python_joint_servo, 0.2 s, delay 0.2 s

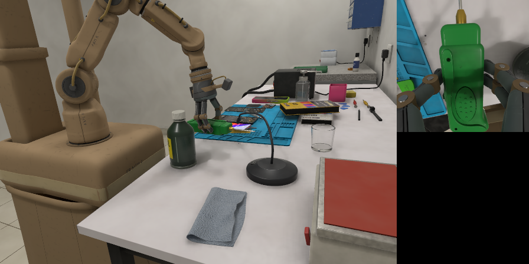R joints -34 25 106 -26 48 133, 357 162 68, 21 -4 -98, -21 -98 0, 38, tips 0 -26 122, 10 26 123, -10 26 123. Torso joints 320. Camera 626 -484 286, -42 85 -32, 91 42 -8
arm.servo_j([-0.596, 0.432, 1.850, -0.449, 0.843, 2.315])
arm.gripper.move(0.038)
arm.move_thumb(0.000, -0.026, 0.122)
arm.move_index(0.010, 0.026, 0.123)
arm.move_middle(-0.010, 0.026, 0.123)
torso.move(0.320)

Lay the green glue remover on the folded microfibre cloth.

arm.servo_j([-0.428, 0.445, 1.587, -0.541, 1.193, 2.388])
arm.gripper.move(0.023)
arm.move_thumb(0.000, -0.005, 0.115)
arm.move_index(0.010, 0.010, 0.118)
arm.move_middle(-0.010, 0.010, 0.118)
